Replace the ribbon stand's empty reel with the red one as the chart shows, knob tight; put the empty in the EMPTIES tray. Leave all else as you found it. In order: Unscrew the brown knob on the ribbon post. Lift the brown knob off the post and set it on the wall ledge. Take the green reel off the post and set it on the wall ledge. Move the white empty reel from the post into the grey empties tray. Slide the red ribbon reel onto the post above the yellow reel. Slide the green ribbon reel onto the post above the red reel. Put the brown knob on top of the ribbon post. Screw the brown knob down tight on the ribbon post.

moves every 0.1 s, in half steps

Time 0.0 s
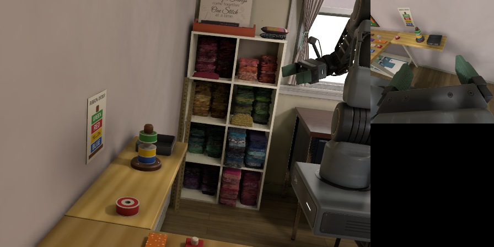C516 R596543583407530479476493597094e629485521

R500500500500500500460
R491502494503500497460
R474506486506498493460
R445512470511496486460
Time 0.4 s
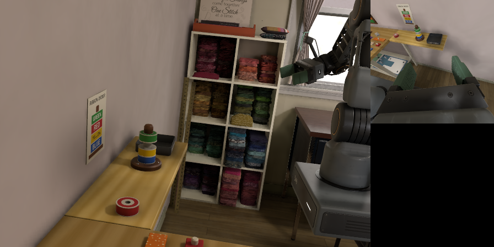C516 R592544581408534479475491596075e628484519

R415520455519494477468
R396524443523492470500
R388526439523492468500
R388526439525490469500
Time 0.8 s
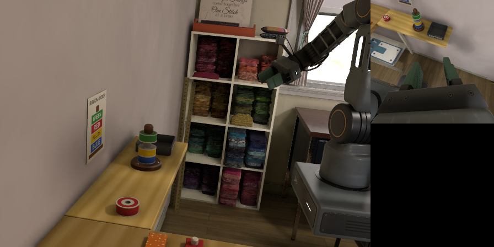C516 R569549568420557481466482592048e625483505

R389524437525488469500
R389524437523488468500
R386524439521488468500
R384524439521486468500
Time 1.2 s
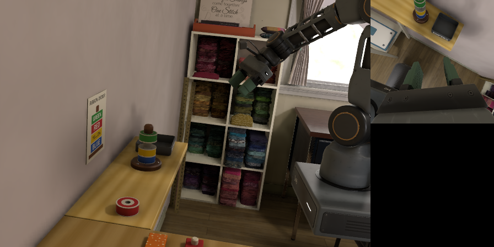C516 R544555554439578486452477585048e626483502

R387524437519484467500
R387524437517484467500
R385524437517484467500
R384524439517482467500
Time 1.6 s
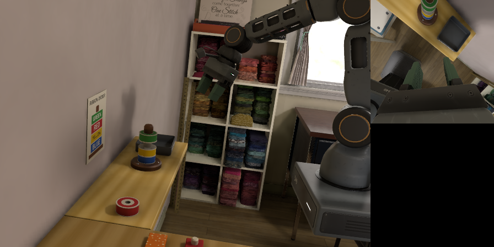C516 R523560542459591490438480576048e613484510

R386524439515482468500
R387526437513482466500
R389526437511482466500
R401522444511484470500
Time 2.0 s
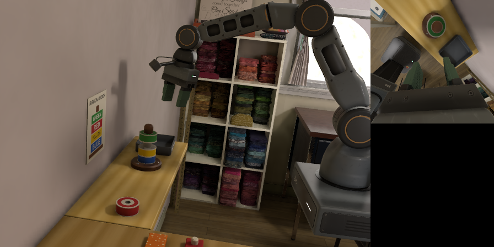C516 R495566527488599497423493563048e585494512

R421516457507488477500
R449510473503492484500
R471508484502494490500
R486504491
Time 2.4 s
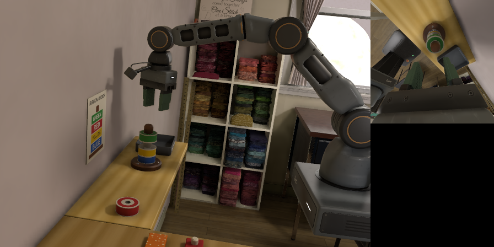C516 R485568521500600500419500558048e569507511

R493502496500500498500
R496500499
hold
hold
hold
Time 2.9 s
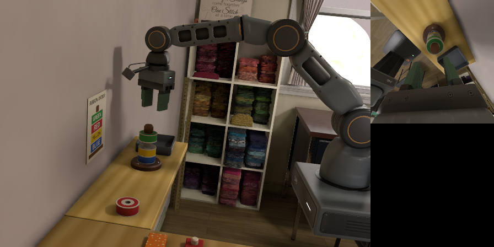C516 R485568521500600500419500558048e568508511

R500502502500500500490
R496512499500506500500
R492524498500514500500
R488538497500524500500
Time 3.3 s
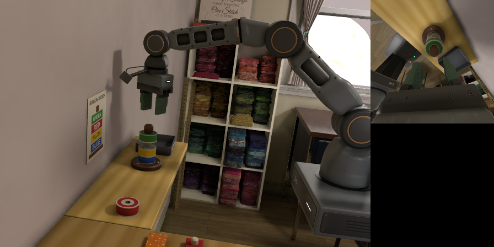C516 R483571521501600500423500564043e567509511

R486550499500528502500
R488552499500520502500
R494546499500510500500
R498534500
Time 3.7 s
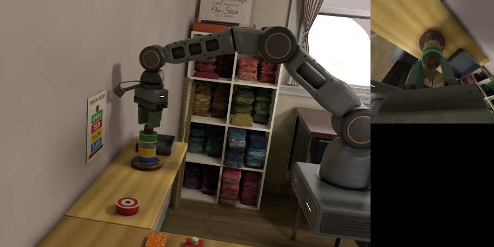C516 R481582520500600500432500574038e563513511

R500524500
R500516500
R500508500
hold
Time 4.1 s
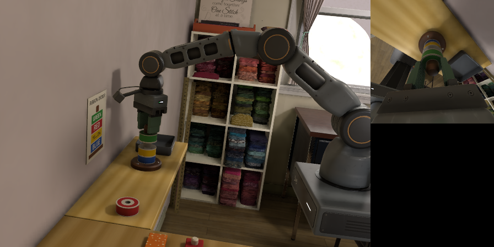C516 R481585521500600500432500574038e563514511

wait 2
R500502500500496500483
R500504500500484500500
R500504502500448500500
R500502502500410500500
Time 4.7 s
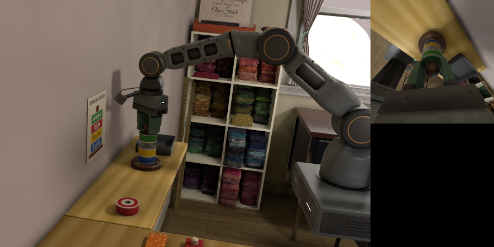C516 R481586521500600500420500560034e563515511

R500500500500390500500
R500498500500384500500
R500498500500382500500
R500498500502382500500
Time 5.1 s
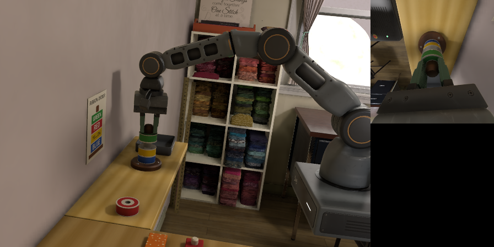C516 R482586521500600500402500478027e563514511

R498498500502382500500
R498498500502382498500
R498498500500382498500
R498498500500384498500
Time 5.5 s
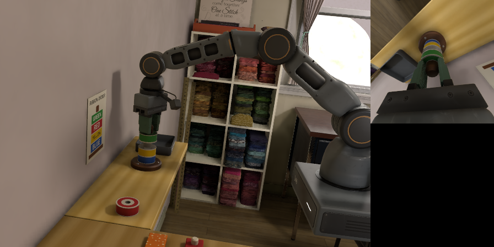C516 R482586521500600499456500410027e563514511

R498498500502382500500
R498498500502382500500
R498498500502382500500
R498498500502384500500
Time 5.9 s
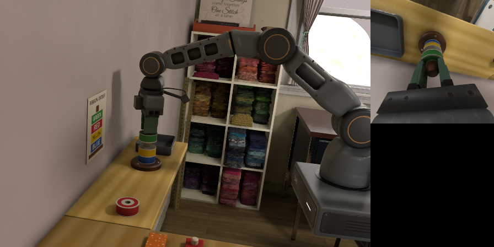C516 R482586521500600499532499405027e563514511

R498498500502382500500
R498500498502384500500
R498500498502382500500
R498500498502382500500
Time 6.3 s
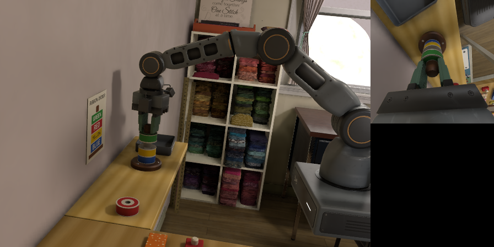C516 R482586521500600499597500476027e563514511

R498500498502382500500
R498498498502382500500
R498498498502386500500
R500498498500396500500
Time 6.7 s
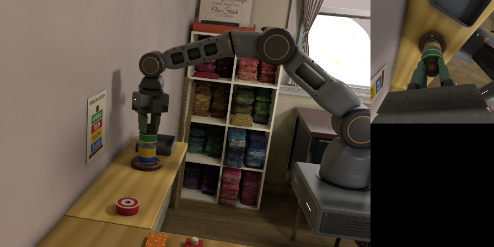C516 R481586521500600500580500560027e563514511

R500500498500436500500
R500500498500478500500
hold
hold
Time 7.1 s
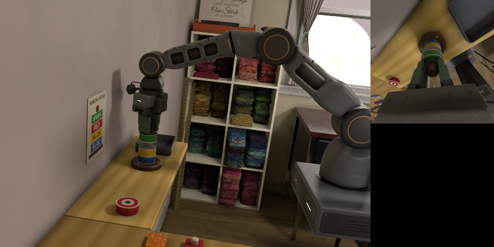C516 R481585521500600500560500580027e563514511

R500500498500504500510
R500500498500514500508
R500500498500550500500
R500500498500588500500
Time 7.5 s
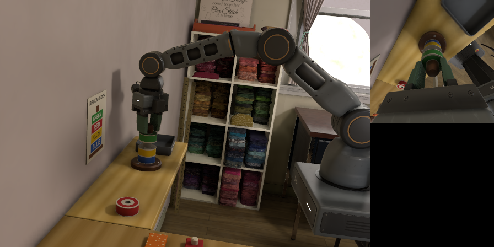C516 R481585521500600500578500562037e563514511

R500500500500610500500
R500500500500616502500
R500500500500618502500
R500500500500616500500
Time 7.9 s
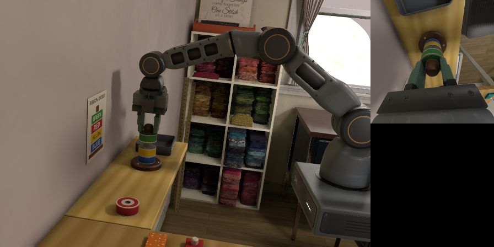C516 R481585521500600500598500480035e563514511

R500500500498616500500
R500500500500618502500
R502500500500618502500
R500500500500618500500
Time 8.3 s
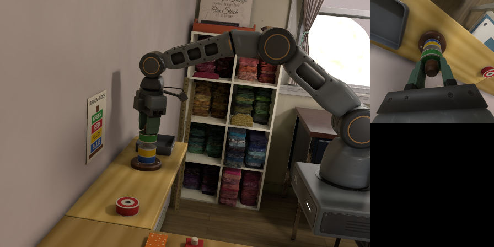C516 R482586521500600500545500411035e563514511

R500500502500618500500
R500500500500616502500
R500498500500616502500
R500498500498616500500
